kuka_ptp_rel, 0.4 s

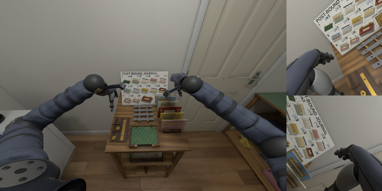R joints 74 20 -66 96 24 -71 30, 669 -9 300, 53 -14 -83, 74 56 38, 96, tips 15 -12 123, 21 106 124, 4 106 125, -13 107 122, -28 104 102. L joints 41 64 -27 129 49 -100 62, 475 328 241, 0 0 -100, -94 -34 0, 96, tips 15 12 123, 21 -106 124, 4 -106 125, -13 -107 122, -28 -104 102. Torso joints 759. Base. Camera 132 27 632, 74 25 -63, 32 -95 0

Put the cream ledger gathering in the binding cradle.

R: PTP_REL {A1 -1.83, A2 -0.53, A3 3.78, A4 -1.44, A5 13.70, A6 -9.09, A7 7.00}
L: PTP_REL {A1 0.14, A2 -0.02, A3 0.04, A4 -0.02, A5 0.11, A6 -0.11, A7 -0.04}
SET_torso({t1 -0.9})
